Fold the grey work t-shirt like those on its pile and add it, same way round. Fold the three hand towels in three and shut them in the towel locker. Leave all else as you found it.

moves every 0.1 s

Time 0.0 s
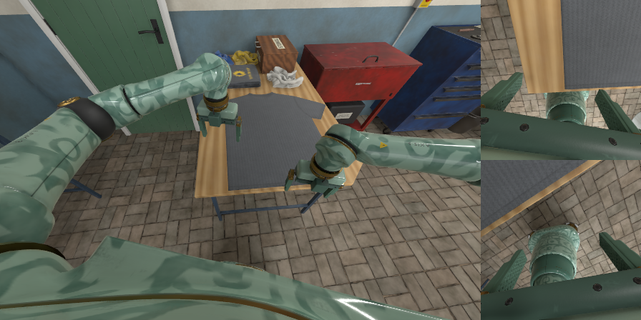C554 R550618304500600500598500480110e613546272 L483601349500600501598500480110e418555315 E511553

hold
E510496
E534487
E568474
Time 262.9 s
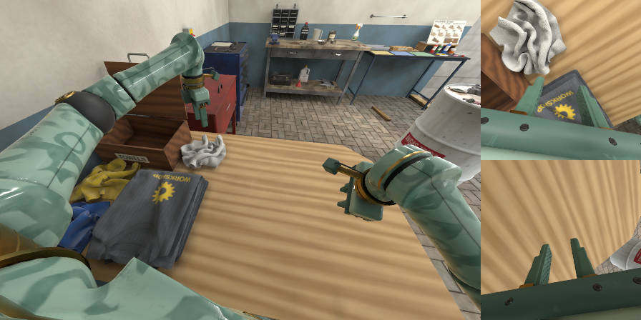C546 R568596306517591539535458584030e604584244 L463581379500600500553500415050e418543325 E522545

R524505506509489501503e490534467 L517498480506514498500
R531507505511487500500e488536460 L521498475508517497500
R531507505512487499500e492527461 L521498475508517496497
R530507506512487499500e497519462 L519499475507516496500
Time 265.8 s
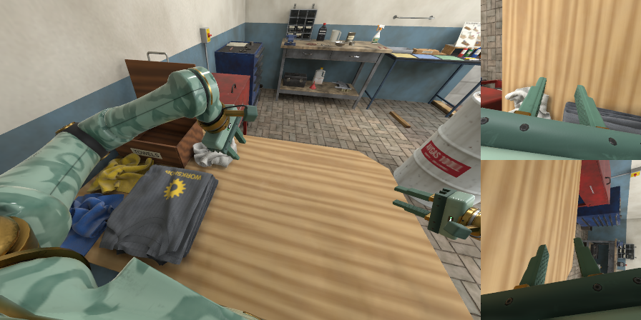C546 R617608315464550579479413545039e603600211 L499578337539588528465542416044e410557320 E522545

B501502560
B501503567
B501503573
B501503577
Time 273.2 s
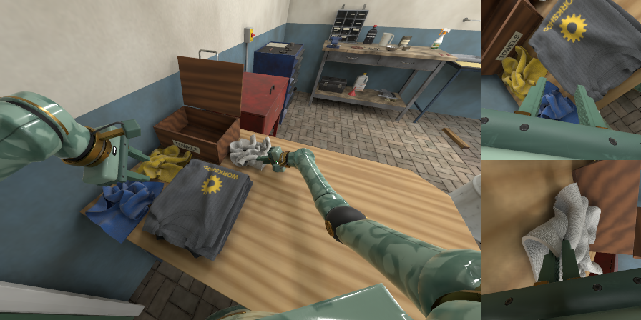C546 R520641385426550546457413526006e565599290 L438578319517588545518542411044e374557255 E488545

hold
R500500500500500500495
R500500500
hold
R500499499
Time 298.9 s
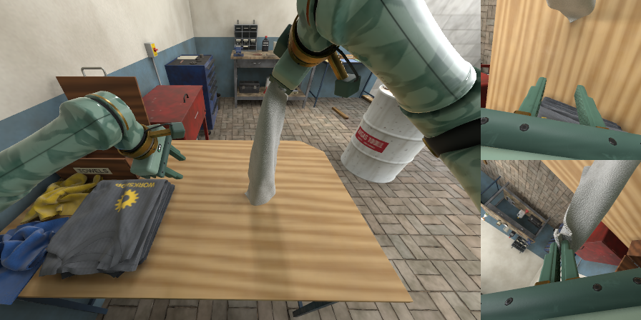C543 R525529349501562579441564451004e585533299 L458579329526588541499542409044e382558279 E500542

hold
hold
hold
hold
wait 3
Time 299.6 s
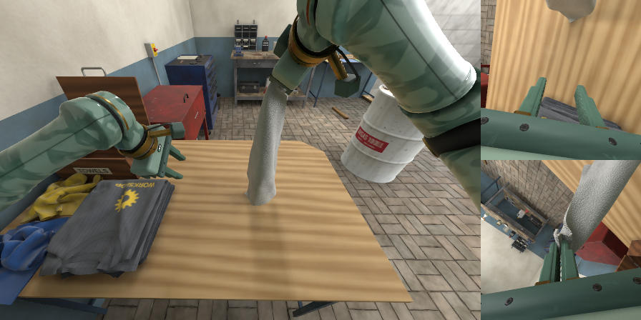C543 R525529349501562579441564451004e585533299 L458579329526588541499542409044e382558279 E500542

hold
hold
hold
hold
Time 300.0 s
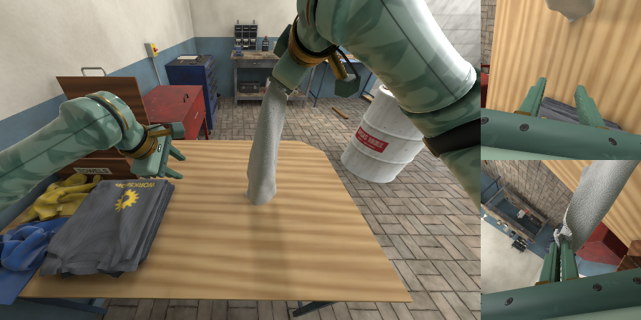C543 R525529349501562579441564451004e585533299 L458579329526588541499542409044e382558279 E500542

hold
hold
R500492499499504505500 L504502502498501495500
R500486499498509511500 L507504504496502489500
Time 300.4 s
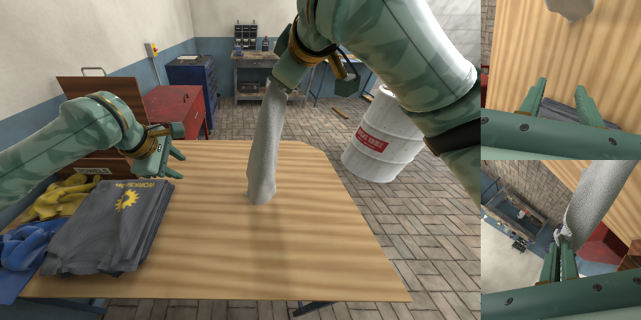C543 R525528349501562578439562452004e585531299 L458579329528588539500541409044e382559279 E500542

R500488499499514518500 L508505504495503487500
R500495499500518523500 L508505504494503487500
R500499500500522528500 L509505505494503487500
R500499500500525531500 L509504505495503487500
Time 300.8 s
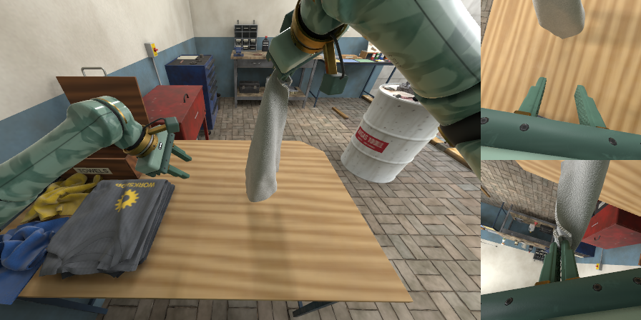C543 R525525349501563578412537471004e586526298 L462582331546584530503533405044e382565277 E500542

R500500499499528534500 L509504504495503487500
R500499499499529536500e503493497 L508504504495503487500
R500499499500529537500 L509504504495503487500
R500500499500530537500 L509504505495503487500
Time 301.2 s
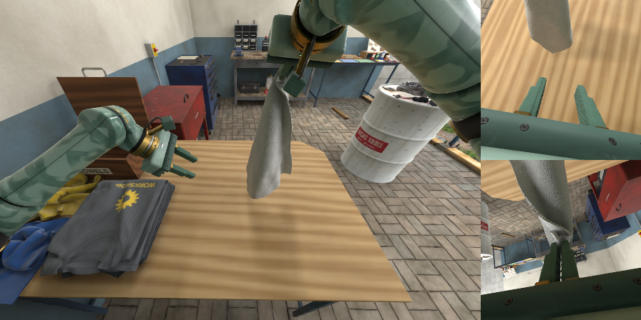C543 R525526349501563578402487512004e588524297 L466584334563575521504524403044e383570275 E500542

R500500499500530536500 L508504505495503487500
R500499500499530537500 L508503505495503487500
R500499499500530537500 L508503504495502487500
R501499499500529537500e503495497 L508503504495502487500
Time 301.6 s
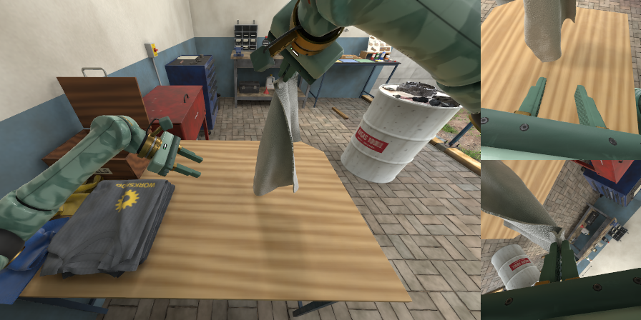C543 R525526349502563578436441549004e589519295 L469586336576563513503516401044e386576274 E500542

R501499499500528535500 L508503504495503488500
R500499500499527534500 L507503505494503487500
R499499499500524530500 L507502505494503487500
R500499498500521526500 L507503505495503487500
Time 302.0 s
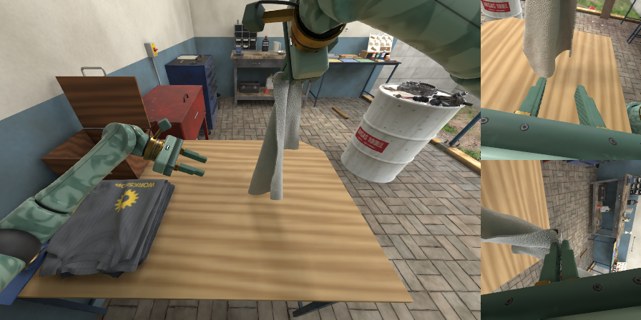C543 R525525349502563578494422563004e590516293 L472587338587549504501507400044e390581275 E500542

R500499499500516520500 L507502505495502487500
R500500500500511514500 L507503504495502488500
R500500500500506507500 L504501503497502493500
hold
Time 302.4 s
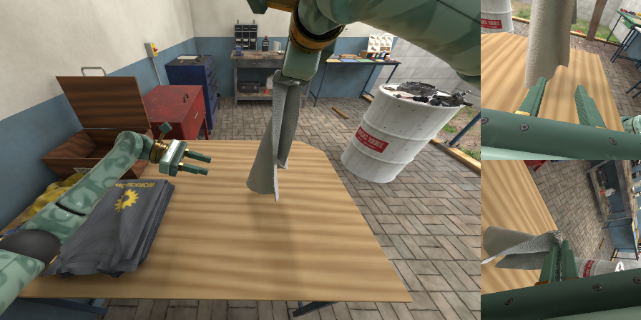C543 R525525349502563578521424561004e590515293 L475588340594534498498500400044e395585275 E500542

R500499499500500501500
hold
R501499499
hold
